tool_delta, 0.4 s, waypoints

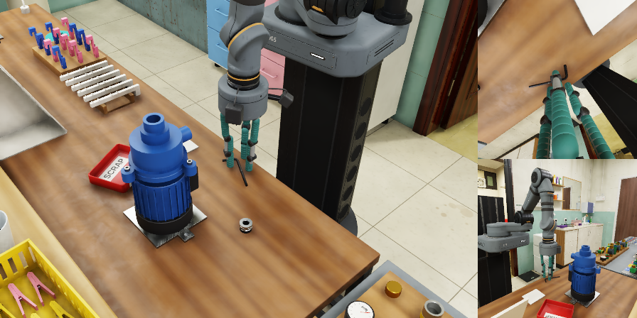R 13 714 853, -1 100 -1, -69 0 72, 34. Base. Camera 732, 1 64 77, 100 -1 0

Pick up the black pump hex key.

R499500503 B500500500
